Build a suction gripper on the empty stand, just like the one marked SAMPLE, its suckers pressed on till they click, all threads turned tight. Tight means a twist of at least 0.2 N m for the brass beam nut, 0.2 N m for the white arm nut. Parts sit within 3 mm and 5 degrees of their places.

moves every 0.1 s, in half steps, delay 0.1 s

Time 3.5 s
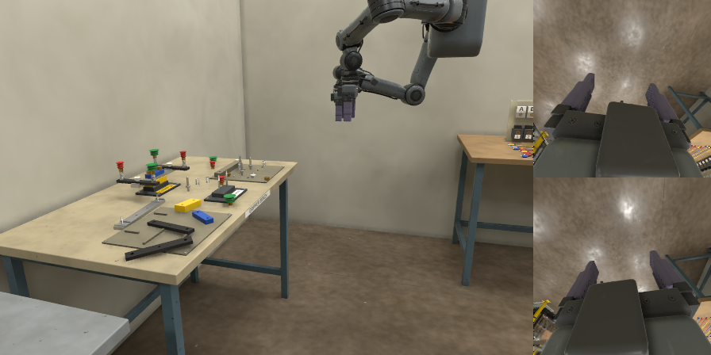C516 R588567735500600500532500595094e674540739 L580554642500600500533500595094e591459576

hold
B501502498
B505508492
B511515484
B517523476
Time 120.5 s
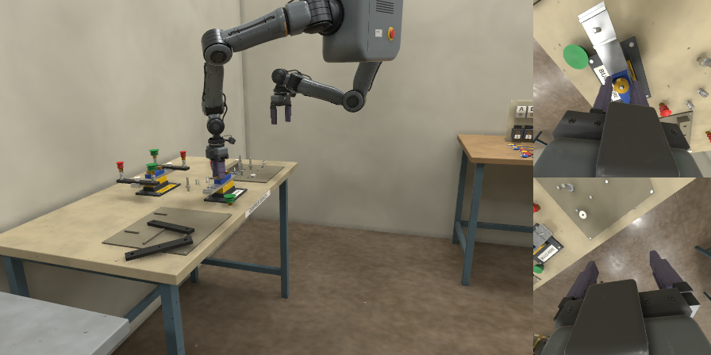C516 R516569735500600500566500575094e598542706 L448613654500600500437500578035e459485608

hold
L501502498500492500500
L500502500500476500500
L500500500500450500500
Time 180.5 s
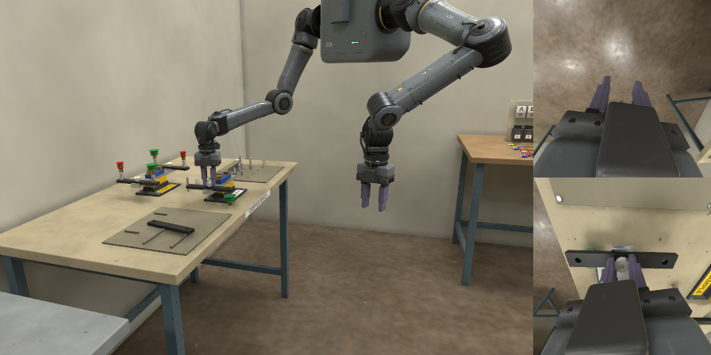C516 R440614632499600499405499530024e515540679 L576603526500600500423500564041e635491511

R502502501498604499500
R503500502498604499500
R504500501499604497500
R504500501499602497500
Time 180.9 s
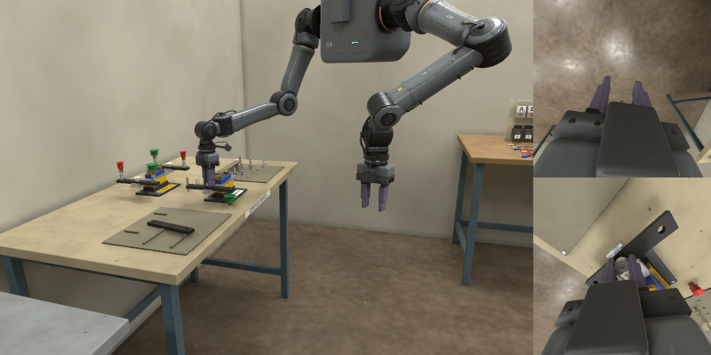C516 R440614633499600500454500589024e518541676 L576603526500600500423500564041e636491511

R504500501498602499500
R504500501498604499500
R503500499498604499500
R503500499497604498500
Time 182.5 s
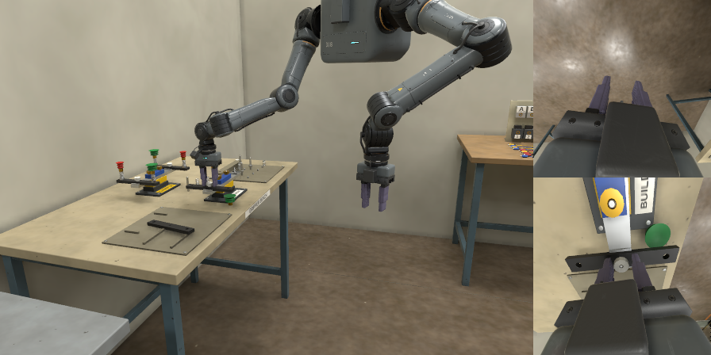C516 R441615633500600499597500475035e517533656 L576603526500600500423500564041e636491511

R500500500500498500500
R500500500500484500500
R500500500500466500500
R499500502500436500500
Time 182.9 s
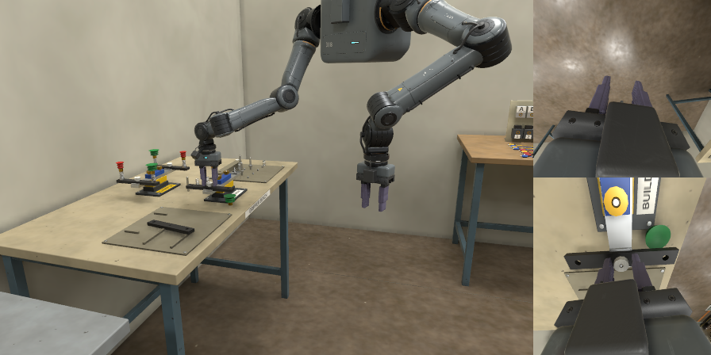C516 R441615632500600499599500488035e517534657 L576603526500600500423500564041e636491511

R499500502499410502500
R502500501499398502500
R502500501500398500500
R500500500500398500500
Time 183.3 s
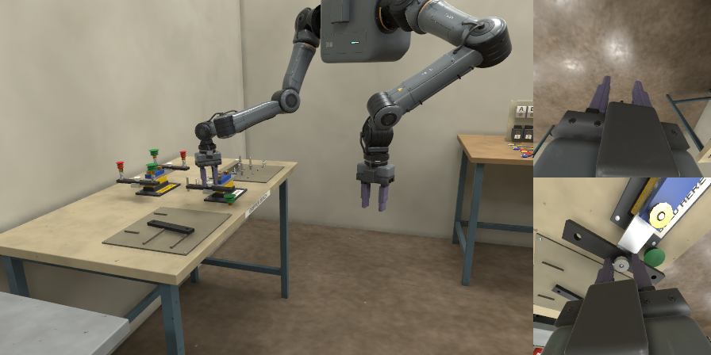C516 R441614633500600500582500558035e519538665 L576603526500600500423500564041e636491511

R500500500499398502500
R499500502499398502500
R500500500500398500500
R497500501500400500500
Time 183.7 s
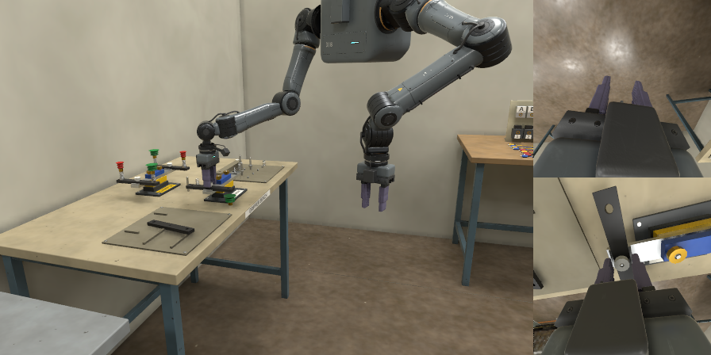C516 R441614633499600500516500599035e520540672 L576603526500600500423500564041e636490511

R500500500498398499500
R500500500498398499500
R500500500499398502500
R500500500499398502500
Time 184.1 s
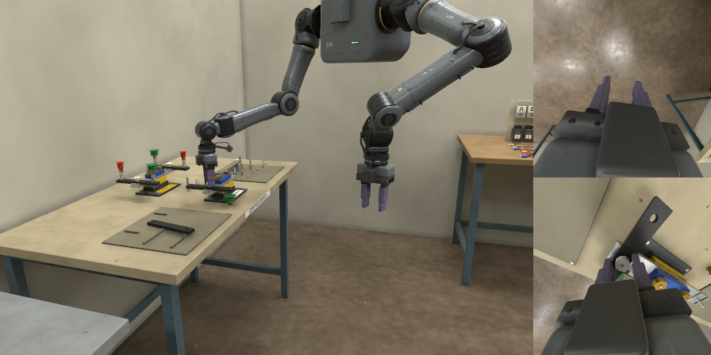C516 R441614633499600500442500581035e518541676 L576603526500600500423500564041e636490511

R500500500500398500500
R497500501500398500500
R497500501498398499500
R500500500498398499500
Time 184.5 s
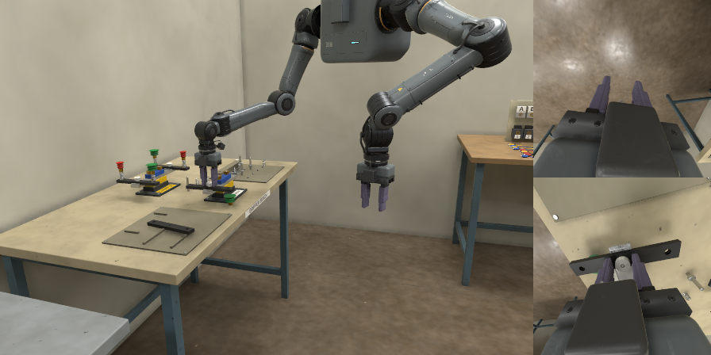C516 R441615633500600500401500516035e514539680 L576603526500600500423500564041e636490511

R501500498500400500500
R500500500500398500500
R498498499500398500500
R499500502500398500500
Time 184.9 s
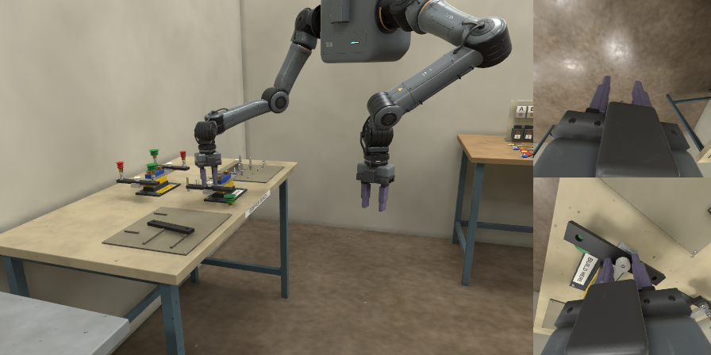C516 R441614633499600500419499441035e507536683 L576603526500600500423500564041e636490511

R500500500500398500500
R500500500500398500500
R500500500500400500500
R500500500500400500500
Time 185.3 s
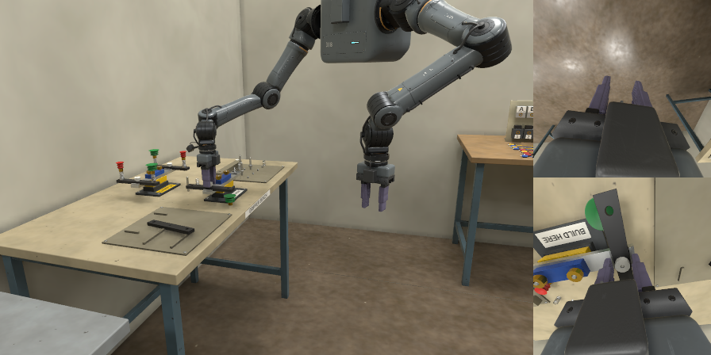C516 R441615633499600500484500401035e498531686 L576603526500600500423500564041e636490511

R500498500498402499500
R499498502498424499500
R499500502500450500500
R501502498500474500500
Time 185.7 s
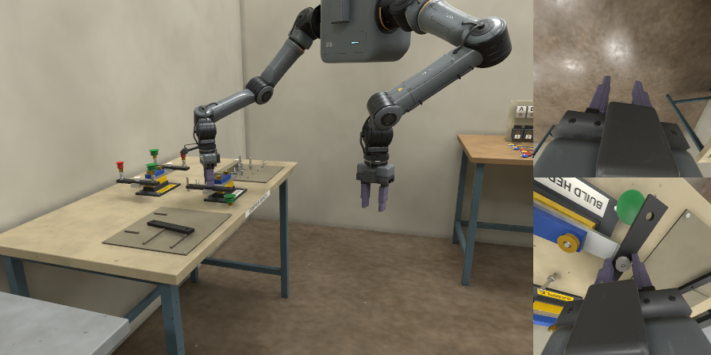C516 R441615633499600499541499409035e492527688 L576603527500600500423500564041e636490511

hold
hold
hold
R500500500500502500475
hold
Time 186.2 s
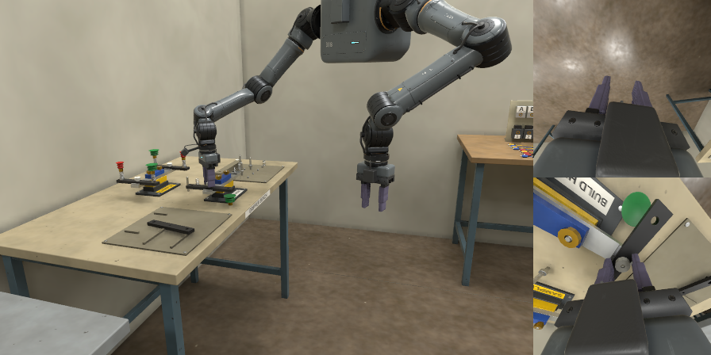C516 R441615633499600499544499410035e491526688 L576603526500600500423500564041e636491511

hold
hold
hold
hold
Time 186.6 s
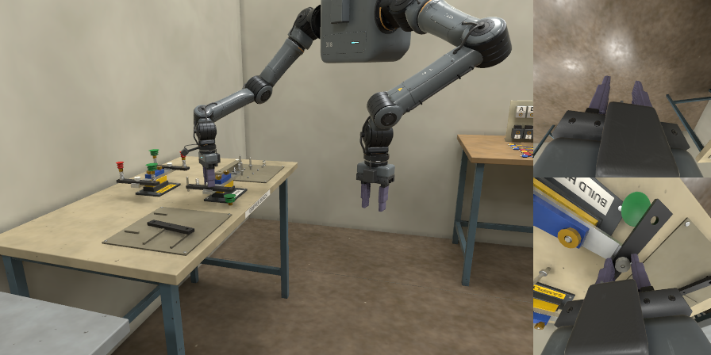C516 R441615633500600499544499410025e492526688 L576603526500600500423500564041e636491511

hold
hold
R500500500500508500500
R500500500500522500500e511508495
R500500500500548500500
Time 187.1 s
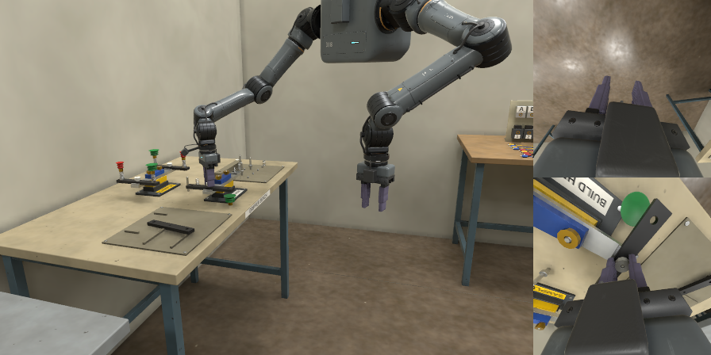C516 R441615633499600499540499408025e493527687 L576603526500600500423500564041e635490511

R500500500501578498500
R500500500501596498500
R500500500500602500500e538528490
R500500500500604500500
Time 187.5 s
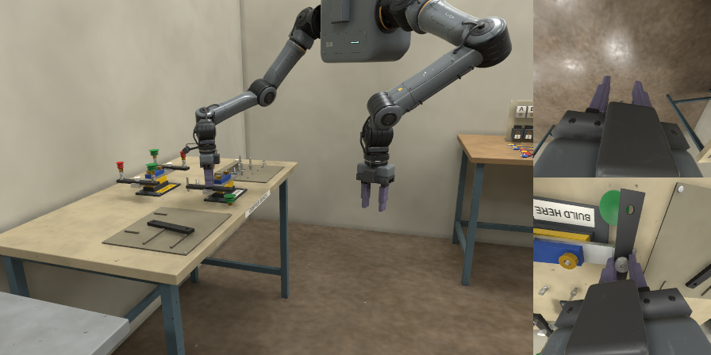C516 R441615633500600499480499402025e499532685 L576603526500600500423500564041e635491511

R500500500498604499500
R500500500498602499500
R500500500498602499500
R502500501498602499500
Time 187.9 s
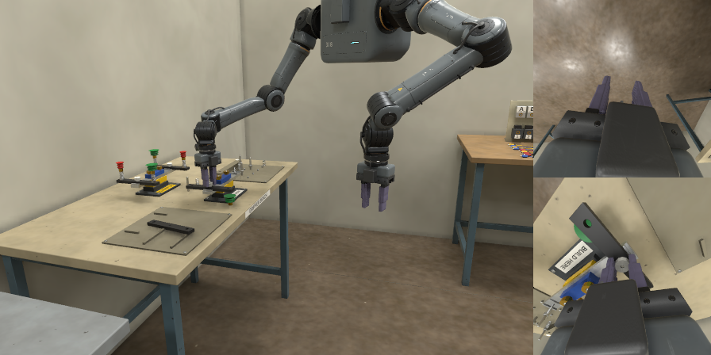C516 R441615632499600499416499445025e507536683 L576603526500600500423500564041e636490511

R502500501498604499500
R502500501501602498500
R502500501501602498500
R502500501499602497500
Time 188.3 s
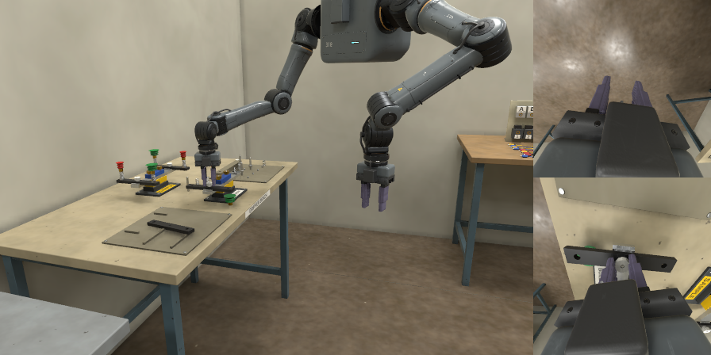C516 R440615632499600500402499521025e514539680 L576603526500600500423500564041e635491511

R502500501499602497500
R502500501498602499500
R503500502498602499500
R504500501499602497500
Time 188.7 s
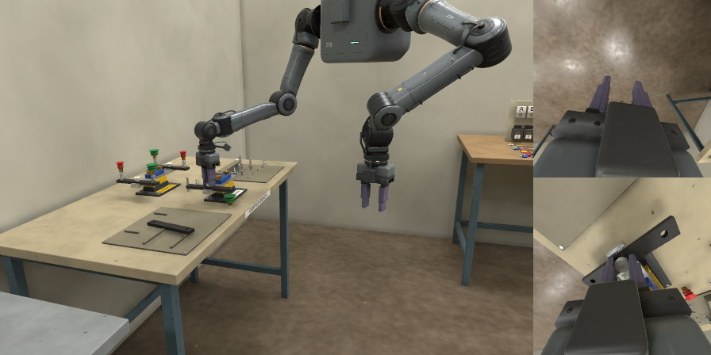C516 R440615633499600499454500589025e518540676 L576603526500600500423500564041e635491511

R504500501499604497500
R503500499499602497500
R503500499498602499500
R503500499498602499500
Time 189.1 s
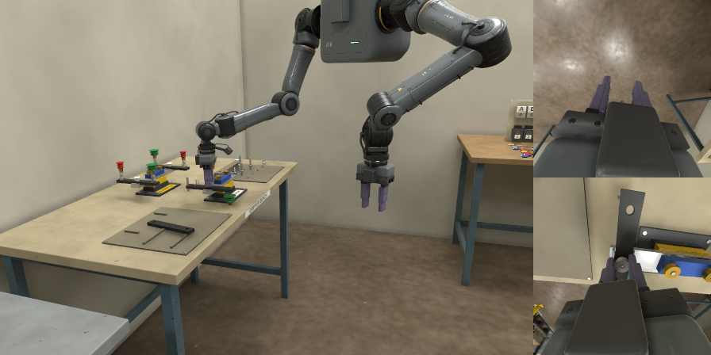C516 R440615633499600500521500598025e520540672 L576603526500600500423500564041e635491511

R503500499498602499500
R503500499498602499500
R504500498498604499500
R504500498498602499500
